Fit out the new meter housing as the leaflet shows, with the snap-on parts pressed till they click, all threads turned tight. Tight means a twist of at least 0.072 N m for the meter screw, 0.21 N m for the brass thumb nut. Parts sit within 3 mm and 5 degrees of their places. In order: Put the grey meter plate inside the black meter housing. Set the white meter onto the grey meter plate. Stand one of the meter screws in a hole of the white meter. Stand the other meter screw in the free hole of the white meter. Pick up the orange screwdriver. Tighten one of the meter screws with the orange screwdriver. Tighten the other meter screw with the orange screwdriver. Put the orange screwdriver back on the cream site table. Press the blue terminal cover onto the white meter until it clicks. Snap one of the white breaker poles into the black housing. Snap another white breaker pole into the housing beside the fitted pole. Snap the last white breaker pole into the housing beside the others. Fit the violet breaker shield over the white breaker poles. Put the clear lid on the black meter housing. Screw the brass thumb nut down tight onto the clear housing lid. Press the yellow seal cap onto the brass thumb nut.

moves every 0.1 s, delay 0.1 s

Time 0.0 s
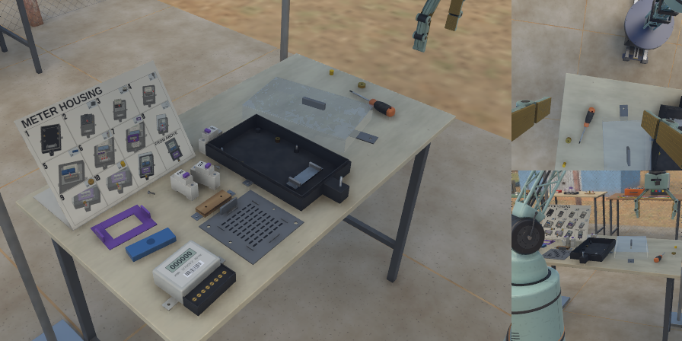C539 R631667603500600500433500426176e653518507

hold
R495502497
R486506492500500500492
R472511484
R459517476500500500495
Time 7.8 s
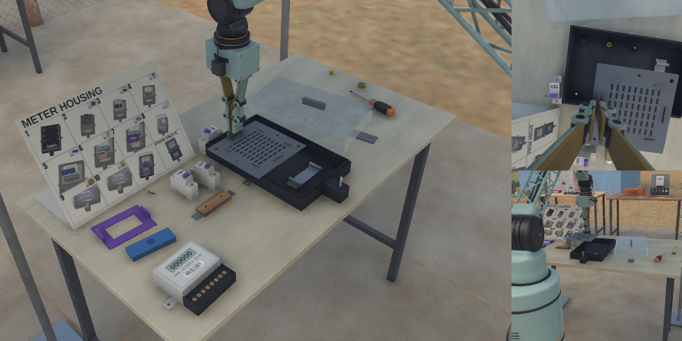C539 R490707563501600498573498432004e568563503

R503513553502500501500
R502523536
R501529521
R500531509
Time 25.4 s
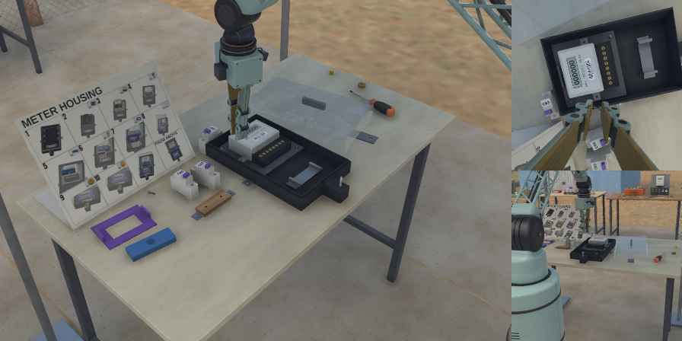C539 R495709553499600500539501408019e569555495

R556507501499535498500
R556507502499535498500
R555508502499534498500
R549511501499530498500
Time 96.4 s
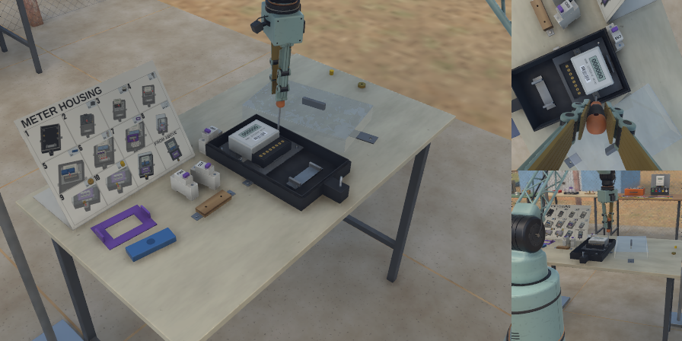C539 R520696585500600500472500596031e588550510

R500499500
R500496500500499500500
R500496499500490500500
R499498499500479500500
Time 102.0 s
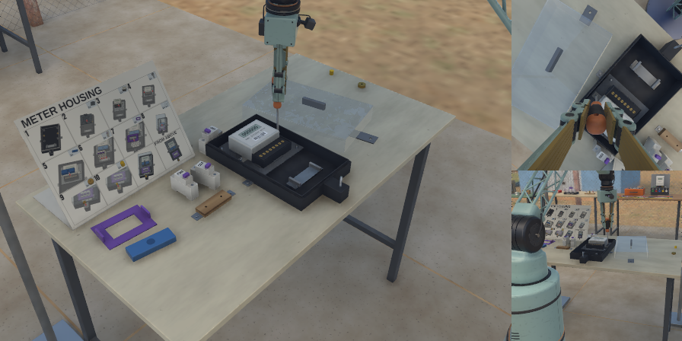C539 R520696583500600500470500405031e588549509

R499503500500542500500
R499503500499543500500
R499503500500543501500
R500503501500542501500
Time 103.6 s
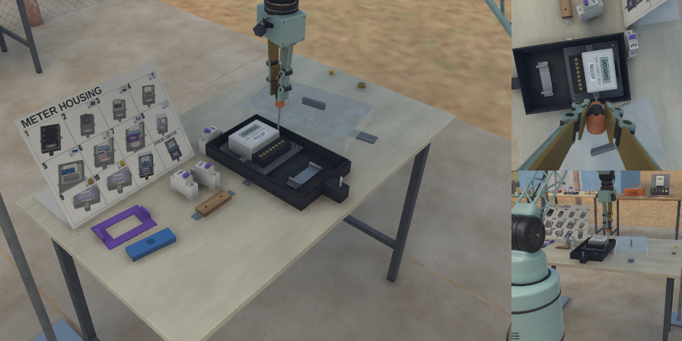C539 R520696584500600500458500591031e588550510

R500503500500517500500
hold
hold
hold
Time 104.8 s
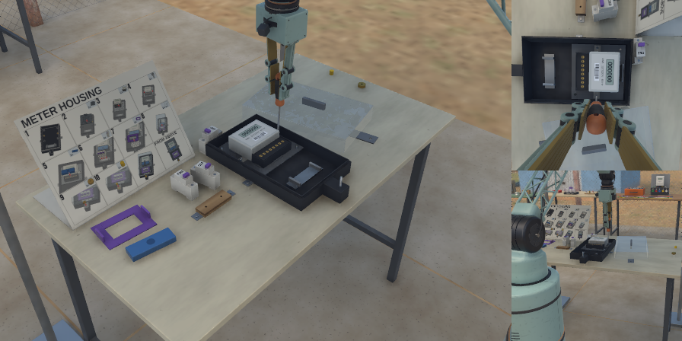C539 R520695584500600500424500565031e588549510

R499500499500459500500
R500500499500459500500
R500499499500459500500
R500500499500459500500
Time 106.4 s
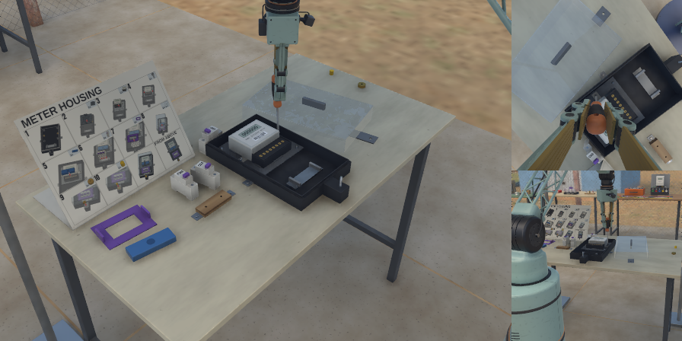C539 R521695583500600500517500402031e588549509

R500500500500459500500
R501500501500459500500
R500500501500459500500
R501499501500459500500
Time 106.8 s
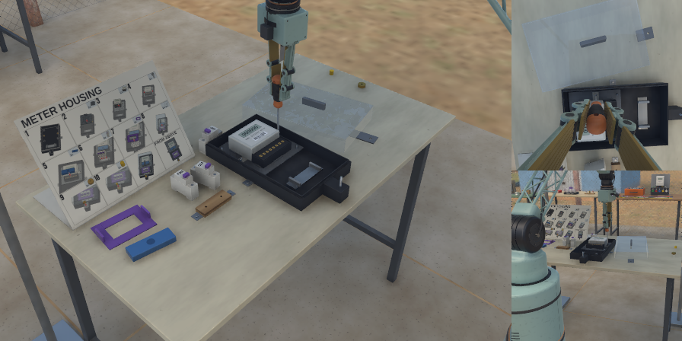C539 R521695583500600500565500424031e589549509

R500499500500458501500
R500500500500458500500
R500500501500459500500
R500500501500459500500
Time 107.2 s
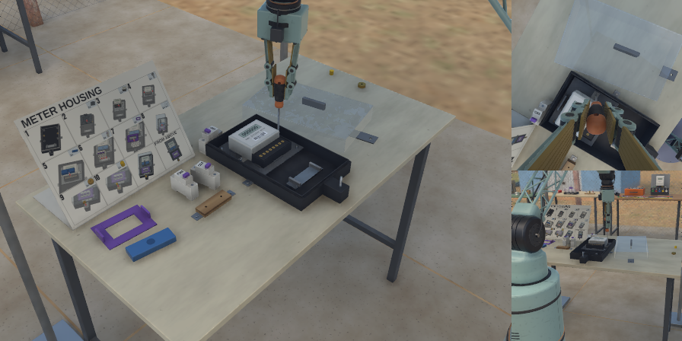C539 R521695584500600500598500482031e589549509

R500500501500458500500
R500500501500459501500
R500500501500465500500
R500500500500473500500
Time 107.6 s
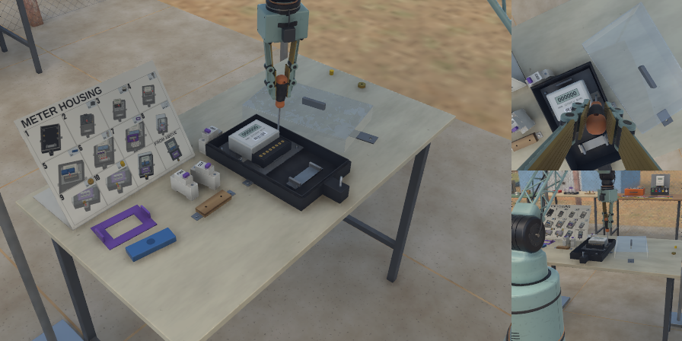C539 R521695584500600500592500539031e589549510

R499503500500485500500
R500506500500496500500
R500505500500510500500
R501504499500521500500
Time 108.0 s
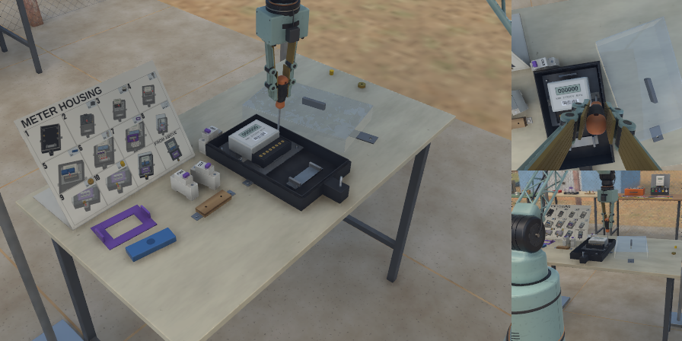C539 R521696584500600500587500550031e588550510

R501504499500532500500
R500504499500539500500
R500503499500542500500
R500503499500542500500
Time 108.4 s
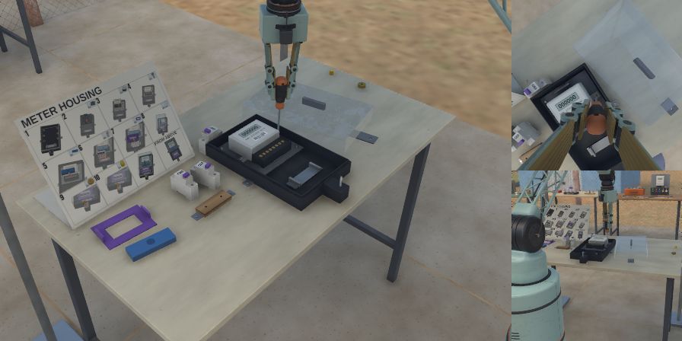C539 R521696584500600500600500496031e589549509

R500503499500542500500
R500503500499542500500
R500503500499542500500
R500503499500543500500
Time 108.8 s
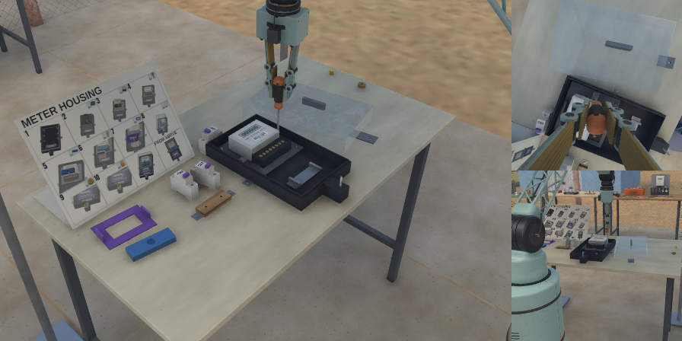C539 R521696584500600500580500440031e589549510

R499503499500543500500
R499503499500542500500
R499503500499542500500
R500503500499542500500
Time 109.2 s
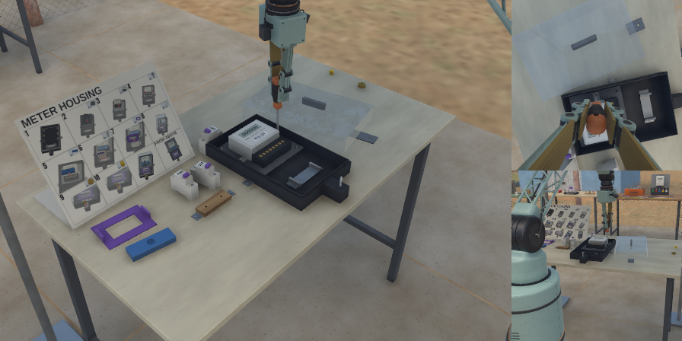C539 R521696583500600500531500405031e588549509

R499503500500542500500
R500503499500543500500
R499503499500543500500
R499503500499542501500
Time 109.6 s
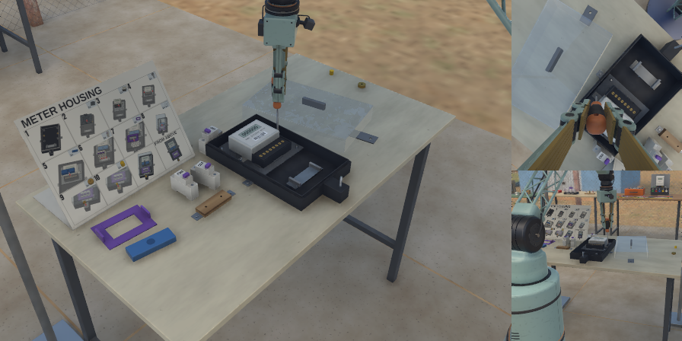C539 R520696583500600501470501405031e588549509

R499503501499542501500
R500503501499543501500
R499503500500543500500
R499503500500542500500
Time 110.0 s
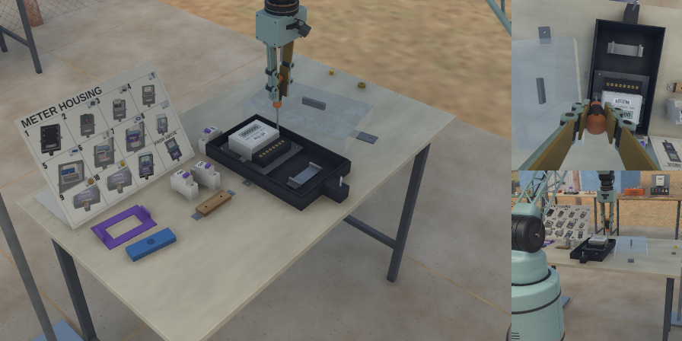C539 R520697583500600500426500433031e588550509

R499503501500542500500
R500503501499542501500
R501503501500542501500
R501503501500543501500
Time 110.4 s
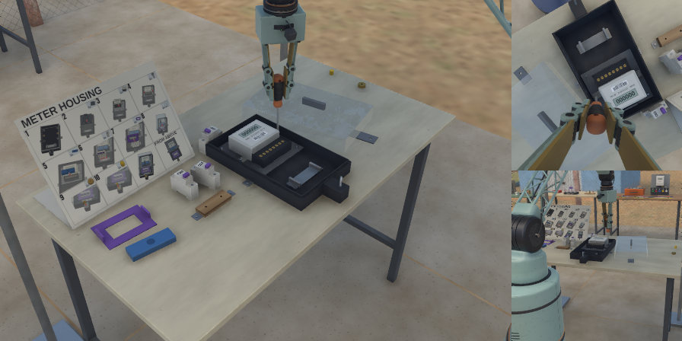C539 R520697584501600500401501488031e587550510

R500503501500543501500
R500503501500542500500
R500503501500542500500
R500503500500543500500
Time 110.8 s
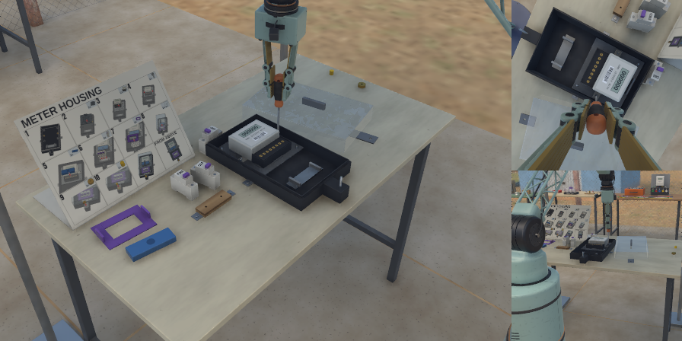C539 R520697584501600500416500553031e587550510

R501503501500543501500
R501503500500541501500
R501503500500536501500
R500503500500529500500
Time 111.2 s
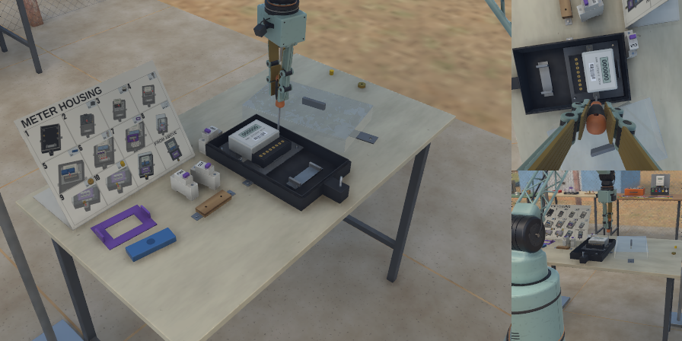C539 R520697584500600500458500591031e588550510

R500503500500517500500
hold
hold
R500499500
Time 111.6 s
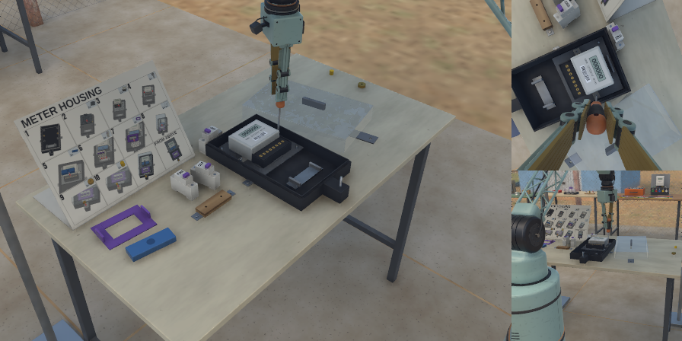C539 R520697584500600500472500596031e588550510

R500496500500499500500
R500496500500490500500
R500497500500478500500
R499500500500468500500
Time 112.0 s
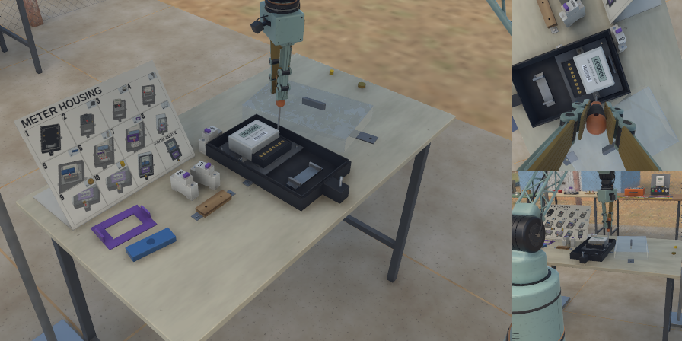C539 R520695584500600500462500593031e588550510

R499500499500462500500
R500500499500460500500
R500499499500459500500
R500499499500459500500
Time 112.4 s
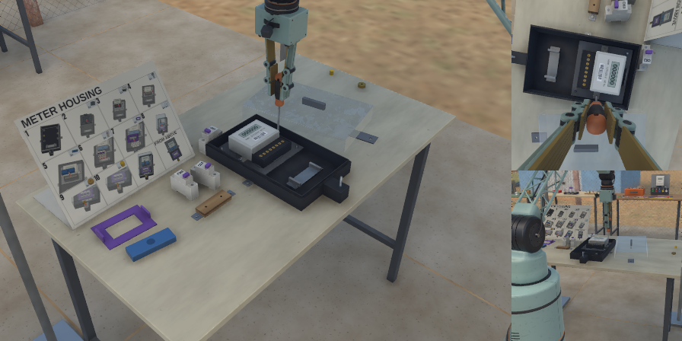C539 R520695584500600500415500552031e588549509

R500500499500459500500
R500500500500459500500
R500500500500459500500
R500500499500458500500
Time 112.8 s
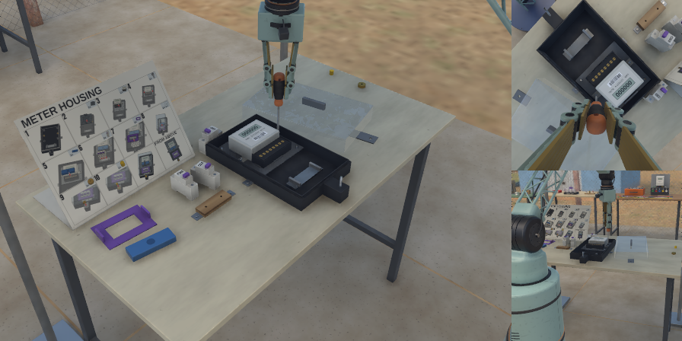C539 R520695584500600500400500502031e588549509

R500500499500458500500
R500499499500459500500
R500499500500459500500
R501500500500458500500
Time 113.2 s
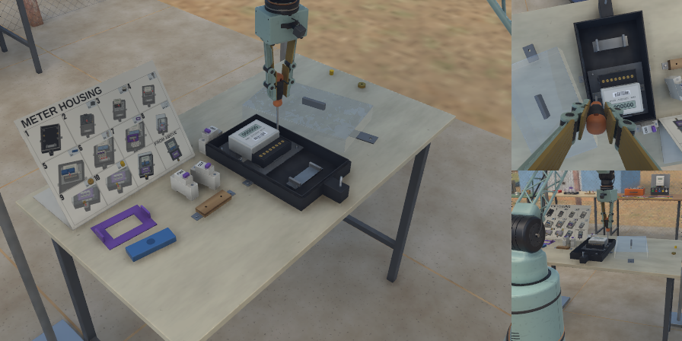C539 R520695583500600500417500444031e588549509

R501500500500459500500
R501500499500459500500
R501499499500459500500
R501500500501458500500
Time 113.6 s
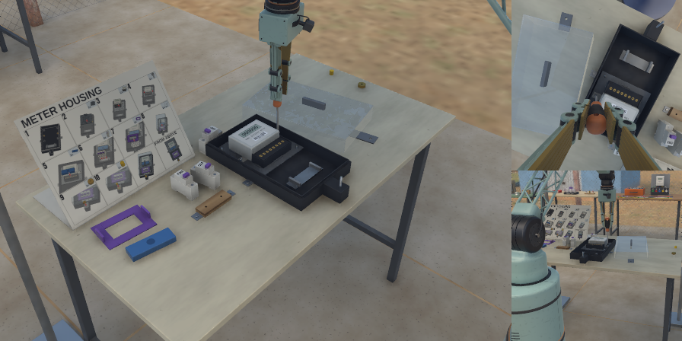C539 R521695583500600500471500404031e588549509

R500500500500458500500
R500500500500459500500
R501499501500459500500
R501499501500459500500
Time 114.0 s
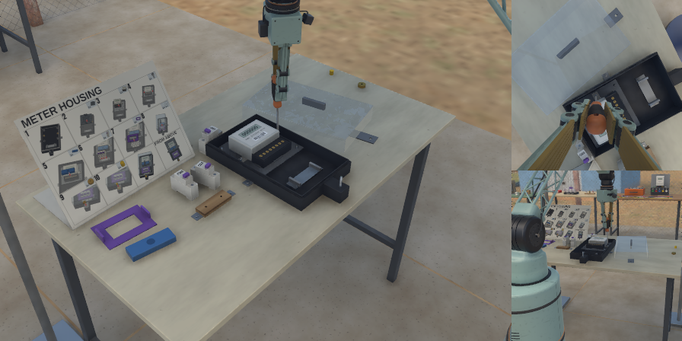C539 R521696583500600500532500405031e588549509

R501499501500459500500
R500500500500459500500
R500500500500458500500
R500500500500458500500
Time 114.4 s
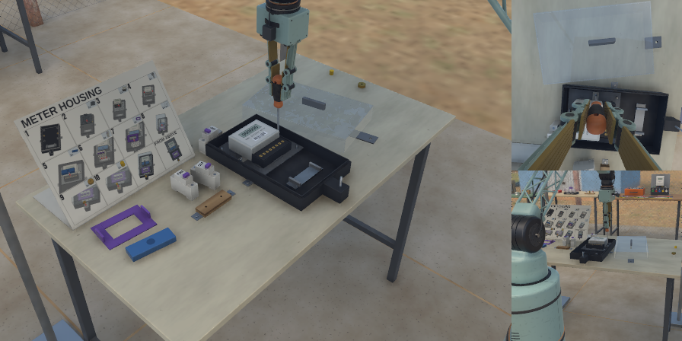C539 R521695583500600500581500441031e589549509

R500500501500459500500
R500500501500459501500
R500500501500459501500
R501500501500459500500
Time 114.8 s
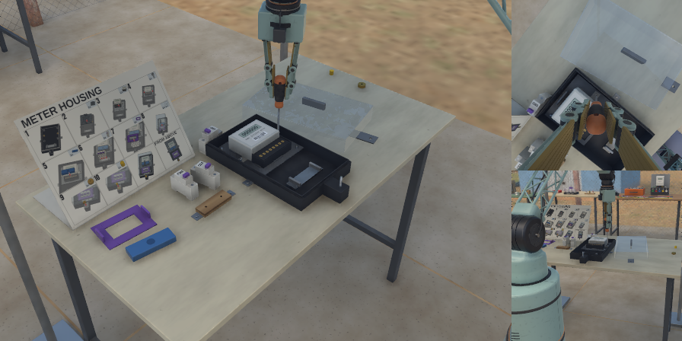C539 R521696584500600500600500498031e589549510

R500499501500459500500
R500499501500465500500
R500500500500472500500
R500504500500484500500
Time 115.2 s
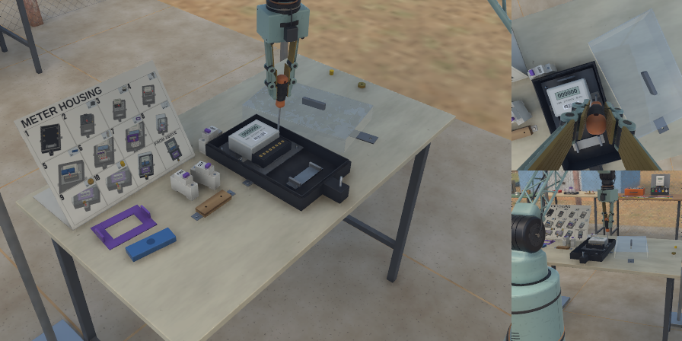C539 R521695584500600500588500547031e589549510

R500507500500496500500
R500506500500510500500
R500504499500522500500
R500504499500532500500
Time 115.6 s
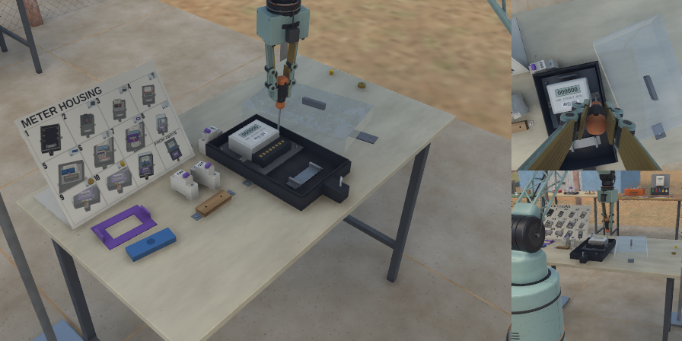C539 R521696584500600500590500543031e589550510

R500504499500539500500
R500503499500542500500
R500503499500542500500
R500503499500542500500
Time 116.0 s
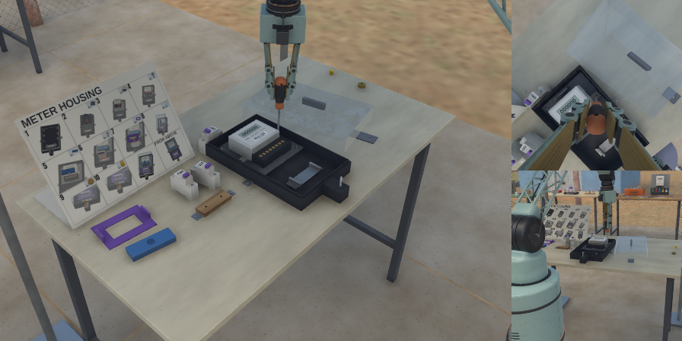C539 R521697584500600500598500481031e588549509

R500503499500542500500
R500503500499542500500
R500503500499542500500
R500503499500543500500
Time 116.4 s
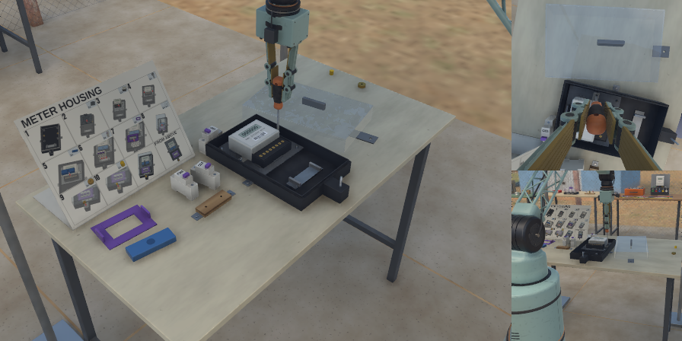C539 R521697584500600500570500429031e588549510

R499503499500543500500
R499503499500542500500
R499503500499542500500
R500503499500543501500
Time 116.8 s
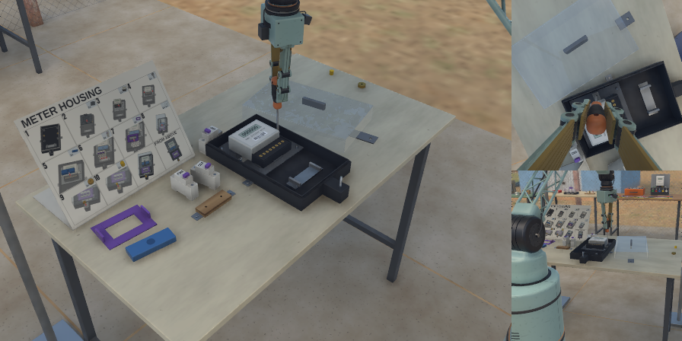C539 R521697583500600500524500403031e588549509

R500503500500543500500
R500503500499542500500
R499503501499542500500
R500503500500543501500
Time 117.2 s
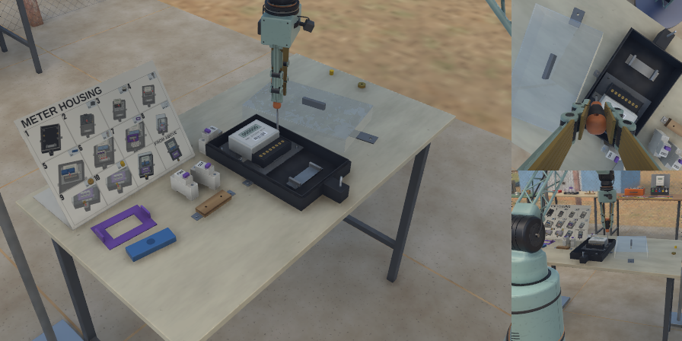C539 R520697583500600500456500410031e588550510

R499503500500542500500
R499503500500542500500
R499503500499542500500
R500503500500543501500
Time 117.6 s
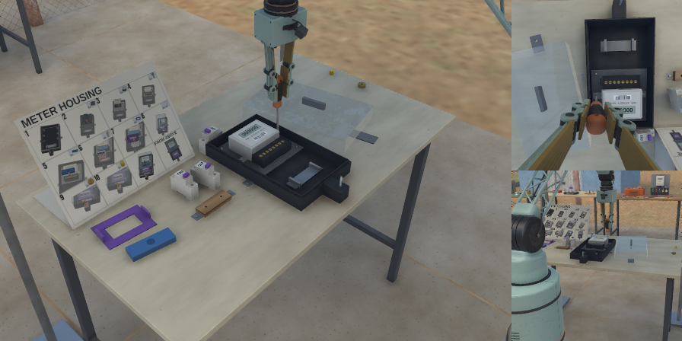C539 R520697583501600500413501451031e587550509

R500503501500543501500
R500503501499542501500
R500503501499542501500
R500503501500542501500
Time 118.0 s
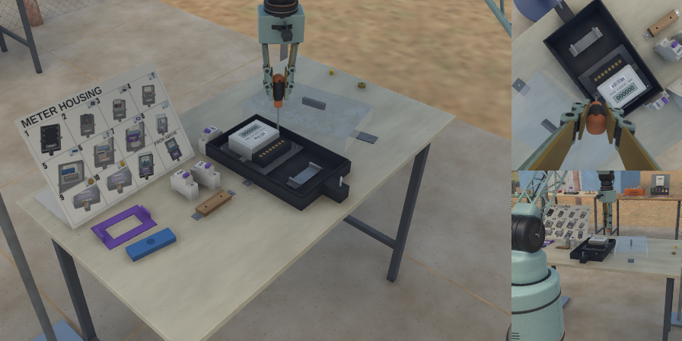C539 R520697584500600500401500510031e588550510

R500503500500543500500
R500503500500543500500
R501503501500542501500
R501503501500542501500
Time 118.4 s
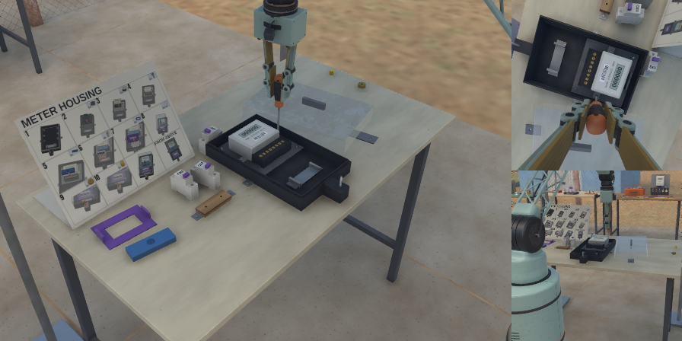C539 R520697584500600500425500566031e588550510

R501503501500542501500
R500503500500536500500
R500503500500528500500
R500503500500517500500
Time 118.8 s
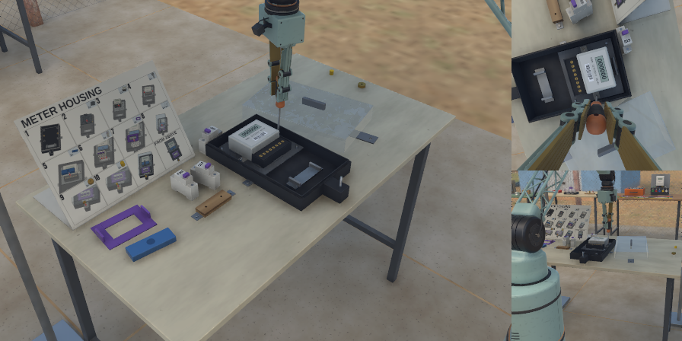C539 R520697584500600500463500593031e588550510

hold
hold
hold
R500499500
R500496500500499500500
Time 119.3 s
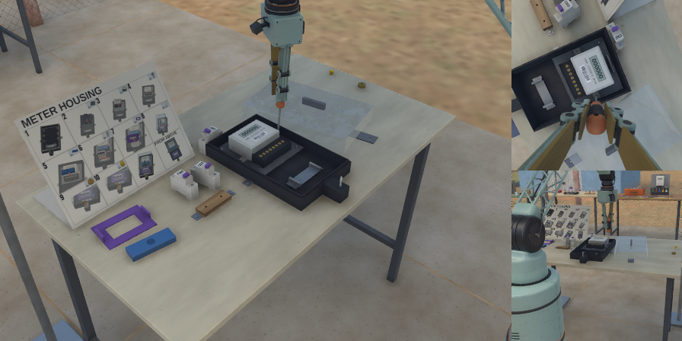C539 R520697584500600500472500596031e588550510

R500496500500490500500
R500498499500478501500
R500500499500468500500
R500499500500462500500
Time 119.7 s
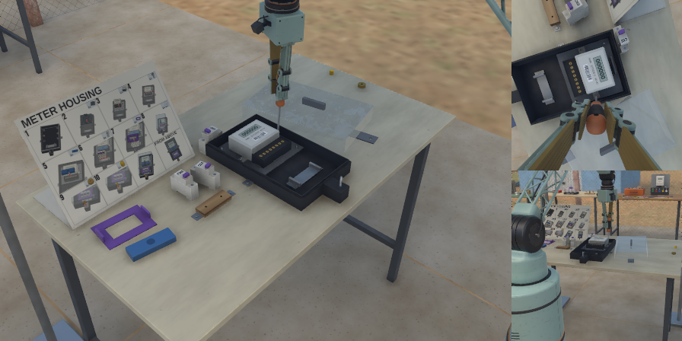C539 R520696584500600500452500588031e588550510

R499499500500460500500
R500500500500459500500
R500500499500459500500
R500500499500459500500
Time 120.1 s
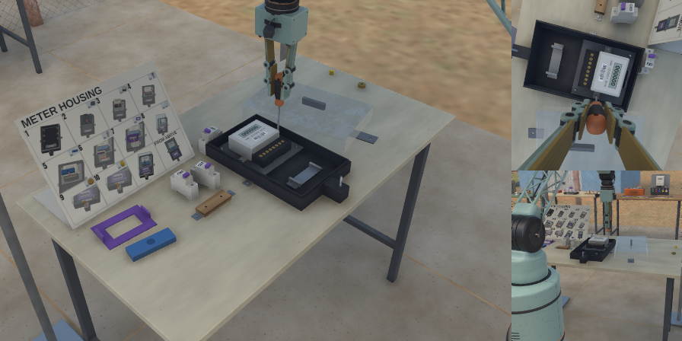C539 R520696584500600500415500552031e588550510

R499499499500459500500
R500500499500458500500
R500500499500458500500
R500500499500459500500
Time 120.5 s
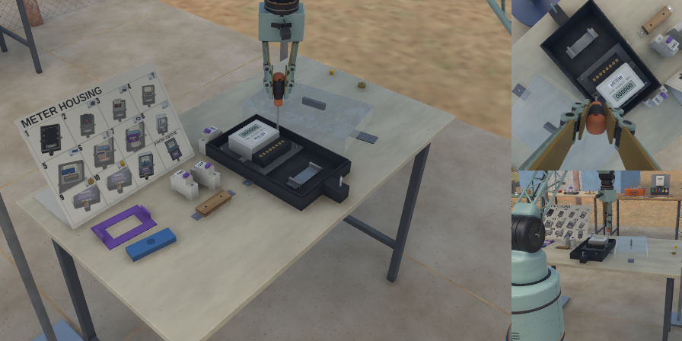C539 R520696584500600500401500486031e588549509

R500499500500459500500
R501499500500459500500
R501500500500459500500
R501500499500459500500
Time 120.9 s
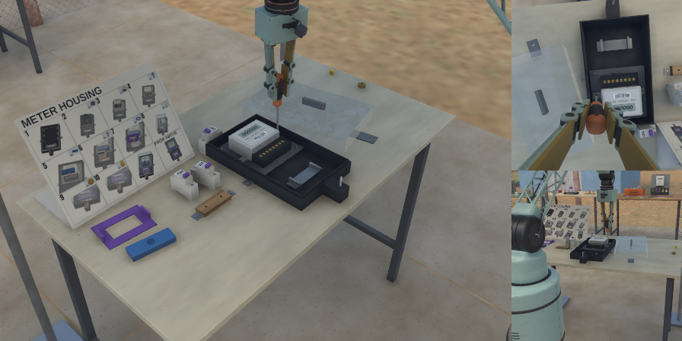C539 R520696584500600500426500432031e588549509

R500500499500458500500
R500500500500458500500
R501500500500459500500
R501500500500459500500
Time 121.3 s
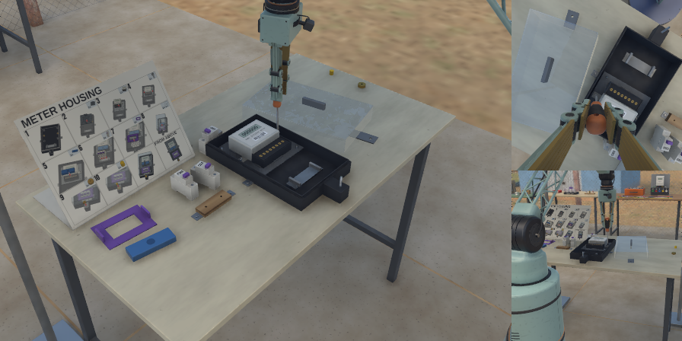C539 R520696583500600500479500402031e588549509

R501499500500458500500
R501499500500458500500
R501500500500459500500
R500500500500459501500
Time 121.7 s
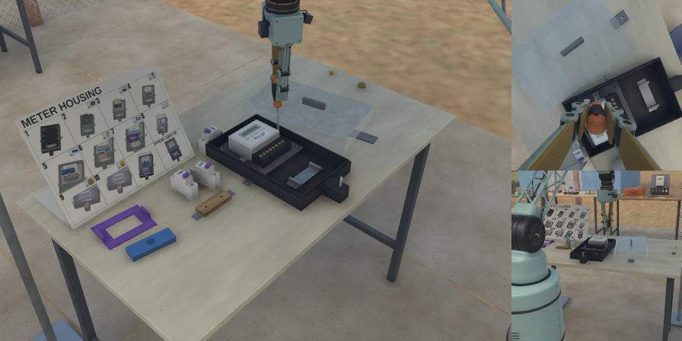C539 R521696583500600500532500405031e588549509

R500500501500459501500
R501499501500459500500
R501499501500458500500
R500500501500458500500
